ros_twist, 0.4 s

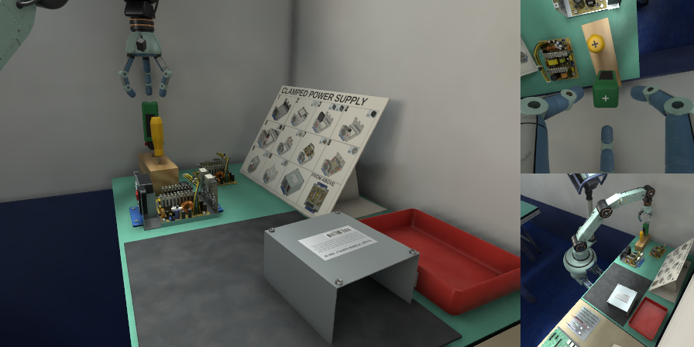R 351 465 251, 0 0 -100, -77 64 0, 70, tips 0 -43 147, 37 21 146, -38 21 147. Base. Camera 247 -522 330, 39 87 -31, 91 -41 1

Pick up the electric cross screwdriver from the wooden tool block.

twist: {linear: {x: 0.007, y: -0.001, z: -0.086}, angular: {x: 0.00, y: 0.00, z: 0.02}}
gripper: {position: 0.054}
thumb: {thumb_x: 0.000, thumb_y: 0.020, thumb_z: -0.004}
index: {index_x: -0.023, index_y: -0.012, index_z: -0.005}
middle: {middle_x: 0.024, middle_y: -0.013, middle_z: -0.006}
cmd_vel: {linear: {x: 0.000, y: 0.000}, angular: {z: 0.000}}
